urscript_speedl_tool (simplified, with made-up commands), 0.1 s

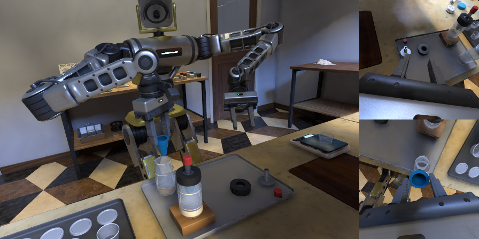R -74 244 577, 6 100 5, -57 7 -82, 46. L 187 269 677, -6 63 -78, -100 0 8, 43. Base. Camera 429, -3 33 95, 100 8 0

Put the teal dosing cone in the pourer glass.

right: speedl(in_tool([0.000, 0.003, 0.017, -0.18, -0.03, 0.00]), a=5)
right: rq_move(153)
left: speedl(in_tool([0.000, 0.000, 0.000, 0.00, 0.00, 0.00]), a=5)
left: rq_move(155)
set_base([0.000, 0.000, 0.00])
